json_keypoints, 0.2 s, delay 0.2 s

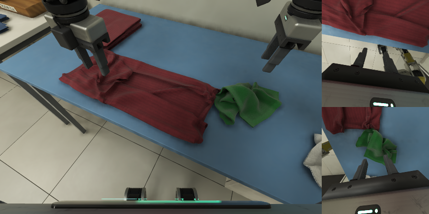R 437 -292 1002, -1 0 -100, 95 -31 -1, 46. L 406 167 1009, -1 0 -100, -47 -88 0, 46. Base. Head 0 56. Camera 111 0 1262, 56 0 -83, 0 -100 0
{"right": {"points": [438.1, -291.9, 1122.4, 405.9, -281.4, 1002.6, 469.0, -302.1, 1002.2]}, "left": {"points": [407.0, 167.2, 1129.3, 390.7, 137.8, 1009.4, 421.9, 196.5, 1009.2]}, "base": [0.0, 0.0, 0.000], "head": [0.001, 0.979]}

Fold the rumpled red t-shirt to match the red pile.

{"right": {"points": [458.6, -272.7, 1112.8, 427.4, -261.0, 992.8, 489.6, -284.4, 992.8]}, "left": {"points": [424.4, 99.8, 1121.7, 417.9, 67.2, 1001.7, 430.9, 132.4, 1001.7]}}
